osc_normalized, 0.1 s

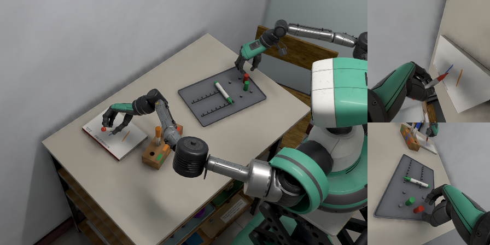R 549 -242 79, 1 2 -100, 58 82 2, 28, tips 15 26 124, 23 68 126, 6 68 125, -10 40 66, -22 40 59. L 704 351 84, -1 72 -69, -100 -2 0, 10, tips 15 -34 124, 20 -59 125, 4 -59 125, -12 -58 122, -27 -56 110. Base. Camera -145 918 1486, 39 -44 -80, -72 -69 3

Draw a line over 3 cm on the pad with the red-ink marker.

[0.000, 0.000, 0.000, 0.000, 0.000, 0.000, 0.43, 0.000, 0.000, 0.000, 0.000, 0.000, 0.000, 0.000, 0.000, 0.000, 0.000, 0.000, 0.000, 0.000, 0.000, 0.000, 0.000, 0.000, 0.000, 0.000, 0.000, 0.000, 1.00, 0.000, 0.000, 0.000, 0.000, 0.000, 0.000, 0.000, 0.000, 0.000, 0.000, 0.000, 0.000, 0.000, 0.000, 0.000, 0.000, 0.000, 0.000]
